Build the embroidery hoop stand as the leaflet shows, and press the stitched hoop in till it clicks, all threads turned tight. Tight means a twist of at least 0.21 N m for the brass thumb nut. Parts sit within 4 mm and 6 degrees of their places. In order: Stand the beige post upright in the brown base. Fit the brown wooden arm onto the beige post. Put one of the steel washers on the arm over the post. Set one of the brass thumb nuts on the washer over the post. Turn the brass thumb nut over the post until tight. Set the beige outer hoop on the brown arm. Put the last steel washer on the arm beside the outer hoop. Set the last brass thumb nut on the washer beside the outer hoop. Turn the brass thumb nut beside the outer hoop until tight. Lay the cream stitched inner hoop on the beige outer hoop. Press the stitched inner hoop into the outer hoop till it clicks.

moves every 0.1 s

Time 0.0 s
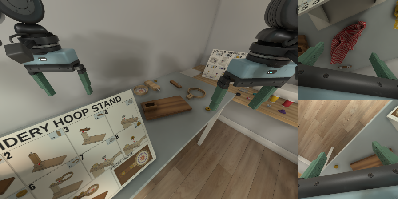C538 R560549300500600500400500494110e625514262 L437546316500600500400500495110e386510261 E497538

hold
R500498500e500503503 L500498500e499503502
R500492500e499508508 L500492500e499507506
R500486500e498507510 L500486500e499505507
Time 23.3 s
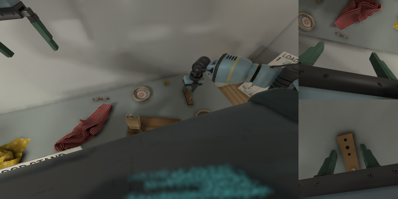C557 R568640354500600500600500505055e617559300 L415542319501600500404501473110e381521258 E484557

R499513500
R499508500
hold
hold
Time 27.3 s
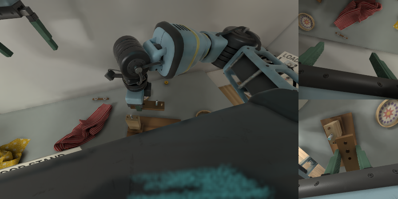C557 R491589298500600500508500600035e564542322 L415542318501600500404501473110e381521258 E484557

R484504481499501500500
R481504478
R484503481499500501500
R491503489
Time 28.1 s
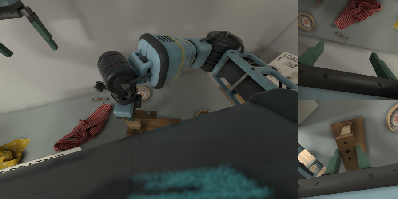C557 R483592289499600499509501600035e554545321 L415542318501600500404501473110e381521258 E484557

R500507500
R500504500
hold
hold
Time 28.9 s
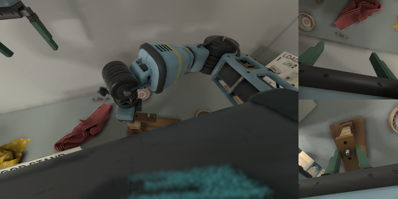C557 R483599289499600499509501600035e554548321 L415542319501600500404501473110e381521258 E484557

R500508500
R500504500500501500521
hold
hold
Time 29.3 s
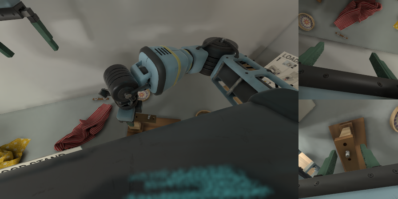C557 R483601289499600499509501600056e554549321 L415542319501600500404501473110e381521258 E484557

hold
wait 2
Le500496499
Le499487494
Le499483492
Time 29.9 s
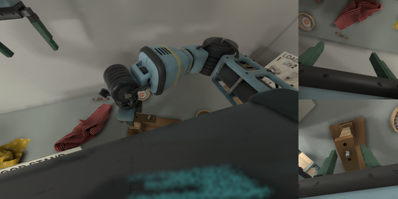C557 R483600289499600499509501600056e554549321 L415542319500600500404500473110e381519257 E484557

Le500481492
Re500499500 Le501480491
Le502480491
Le503481492
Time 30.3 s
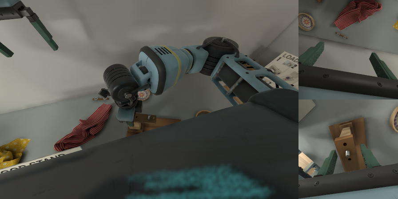C557 R483600289499600499509501600056e554548321 L415542318500600500404500473110e381510253 E484557

Le505479493
Le505480491
Le506481492
Le507481493
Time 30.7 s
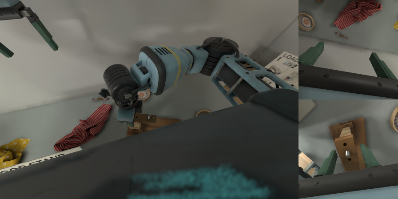C557 R483600289500600499509501600056e554548321 L415542318501600500404500473110e383502249 E484557

Le507483494
hold
hold
hold
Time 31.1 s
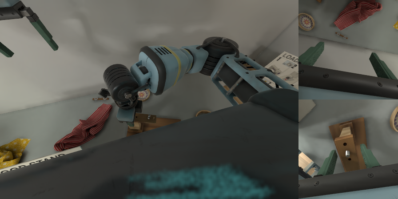C557 R483600289499600499509501600056e554548321 L415542319501600500404501473110e385497248 E484557

R500484500500499500500 L500512501500506500460
R501470500 L501526501500512500460
R501469501500495500500 L501535502500515500460e494513504
R503475502500491500500 L501538503500517500460e495513505
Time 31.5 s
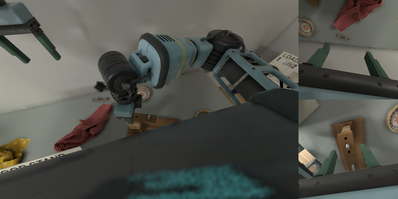C557 R483591289499600499506501600056e554543321 L415551319501600500401501487076e383501249 E484557

R507477504500486500500 L501539504500518500462
R510477506500483499500 L501539504500518500500
R513480508500483499500 L500540505500518500500
R516484510500483500500 L500539506500518500500e498517508
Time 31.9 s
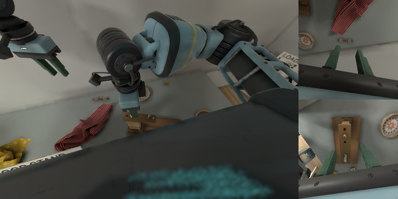C557 R487582292500600499483501599056e558538322 L416569321500600500401500515038e381510252 E484557

R520488512500482500500e524489501 L500539506500518500500e499516508
R522492513500482499500e528484500 L499538507500518500500e498518509
R522495514499482499500e527489498 L498538508500518500500e499519510
R522499514499481500500 L497539508500517500500e501519509
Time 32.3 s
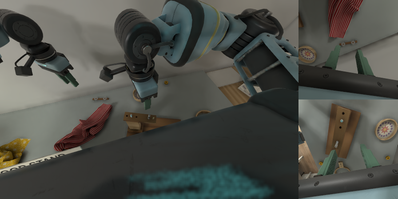C557 R496577297500600499457501590056e569533321 L415586324500600499409501541038e381517256 E484557

R523502514500481500500 L497538509501517500500
R524503514500482500500 L497538509501518500500
R523505513500482500500 L497538510500518500500
R523506513500482499500 L496538510500518500500
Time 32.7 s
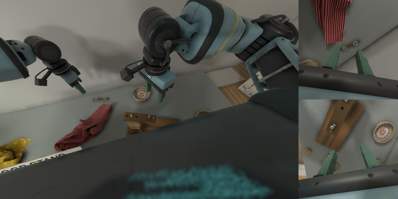C557 R506579303500600499434500575056e581536320 L414603328500600499423501564038e382527261 E484557

R523507513500482499500 L496537511500518500500e507518510
R522508513500481500500 L496537511501518501500
R522509513500481500500 L496537512501517501500
R522509512500482500500 L495538512500518500500
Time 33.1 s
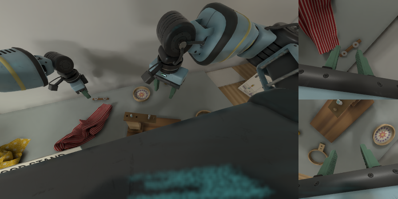C557 R516582309500600500416501554056e592539317 L412619333500600500442500582038e386536266 E484557

R522510512500482500500 L494537512500518500500
R522510512500482500500 L494535512500517500500
R522511511500482500500 L495529511501514500500
R522511511500482500500 L496521508501511500500e510513507
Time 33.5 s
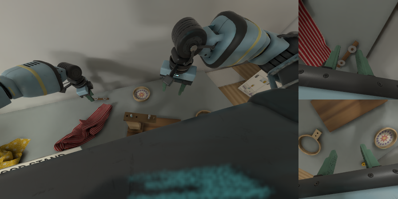C557 R526587314500600500404500529056e602543312 L410634338500600500464500593038e391548270 E484557

R522511511500481500500 L498511504
R522512510500481500500
R522512510500482500500
R521511510500483500500
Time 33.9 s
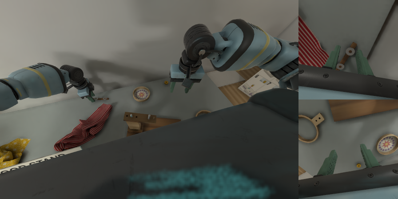C557 R536592318500600500400500502056e612545306 L409636339500600500469500595038e393549271 E484557

R518509508500485500500e515499489
R514508506500489500500
R507504503501494500500
hold
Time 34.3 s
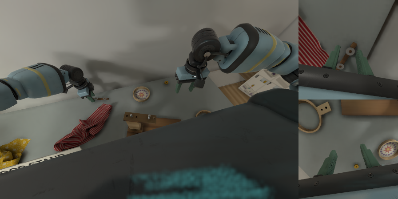C557 R542595321500600500401500485056e617545302 L409636339500600500469500595038e393549271 E484557

hold
R500500500
L501501501
L503504505499501500500
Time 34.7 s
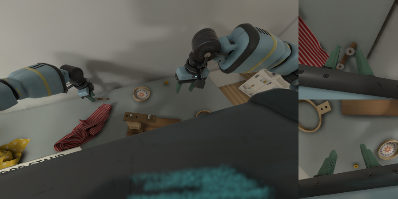C557 R542595321500600501401500484056e617545302 L410636339500600500469500595038e393549271 E484557

L506507509499502500500
L504512507
L501514503
L500509500
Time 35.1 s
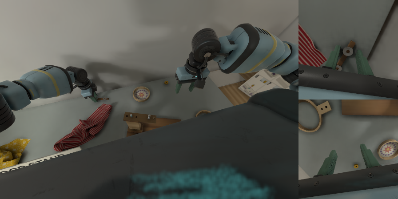C557 R542595321500600501401500485056e617545302 L411641342500600499471501596038e397553273 E484557

L500502500
hold
L500501500500500500472
hold
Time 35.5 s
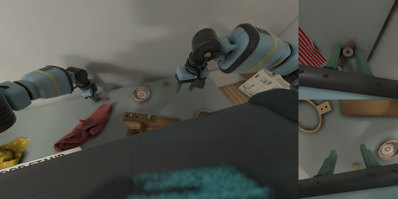C557 R542595321500600501401500485056e617545302 L411642342500600499471501596028e398554273 E484557

hold
hold
hold
hold
L501491499
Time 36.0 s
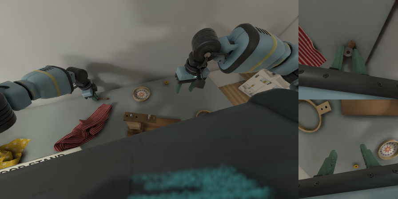C557 R542595321500600501401500485056e617545302 L411641342500600499471501596021e398554273 E484557

L504481497
L511476491500499500500
L519475483500498500500e487475493
L527472478
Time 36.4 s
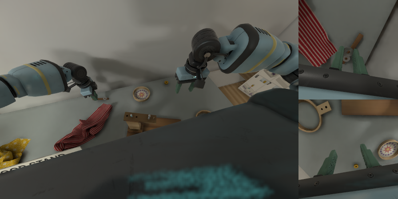C557 R542595321500600501401500485056e617545302 L417631337500600500469500595021e393546271 E484557

L531469476500498500500
L534470474
L535468474500498499500
L535469475500498499500e498476497
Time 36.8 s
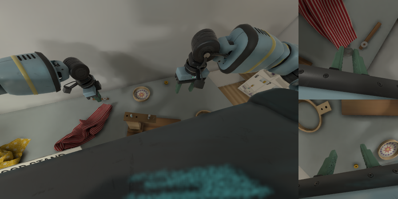C557 R542595321500600501401500485056e617545302 L431618325500600501466499594021e388535268 E484557

L536469475499498500500e502476499
L537470475499498500500e505479501
L537470476500498500500e508478502
L537472476500498499500e510479503
